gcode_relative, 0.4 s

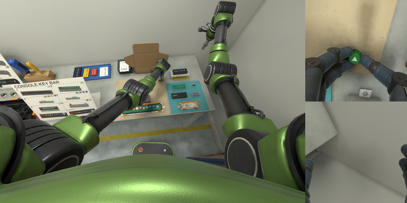R 858 -358 308, 70 -12 -71, 70 -12 71, 126, tips 0 -75 146, 12 74 147, -12 74 147. L 704 -51 18, -4 -1 -100, 99 16 -5, 9, tips 0 14 146, 12 -14 147, -12 -11 147. Camera 97 0 835, 43 1 -90, 2 -100 0

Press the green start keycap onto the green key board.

T1 G91 G1 X0.1 Y-0.5 Z0.5
T2 G91 G1 X0.0 Y-0.1 Z0.0 A0.0 B0.0 C0.0 S0.0
T2 M100 (thumb) 0.0 -8.8 -3.7
T2 M100 (index) 0.0 7.9 -2.8
T2 M100 (middle) 0.0 6.2 -2.7
